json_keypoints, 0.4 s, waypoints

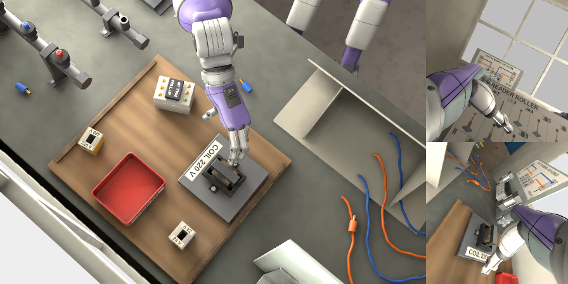R 573 -183 121, 38 -10 -92, 55 82 14, 96, tips 15 -12 123, 21 104 125, 4 106 126, -13 107 122. L 381 303 271, 37 -88 -30, -89 -25 -37, 96, tips 15 12 123, 21 -106 124, 4 -106 125, -13 -107 122. Base. Camera 913 -144 1125, -30 -5 -95, -33 94 5
{"right": {"points": [527.9, -171.0, 231.4, 541.3, -230.2, 112.8, 605.2, -134.8, 129.1], "thumb": [15.2, -12.2, 123.0], "index": [20.6, 103.9, 124.8], "middle": [3.9, 105.8, 125.6], "ring": [-12.8, 106.9, 122.0]}, "left": {"points": [336.2, 408.6, 307.1, 329.3, 288.5, 249.8, 432.9, 318.0, 292.8], "thumb": [15.0, 12.0, 123.1], "index": [21.1, -105.6, 124.2], "middle": [3.9, -106.2, 125.3], "ring": [-12.6, -106.9, 121.5]}, "base": [0.0, 0.0, 0.000]}

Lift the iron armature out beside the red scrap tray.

{"right": {"points": [527.2, -113.2, 214.1, 577.6, -193.3, 120.3, 617.9, -84.6, 120.7], "thumb": [15.5, -12.9, 123.3], "index": [20.6, 105.5, 124.6], "middle": [4.0, 106.0, 125.5], "ring": [-12.4, 106.1, 122.1]}}
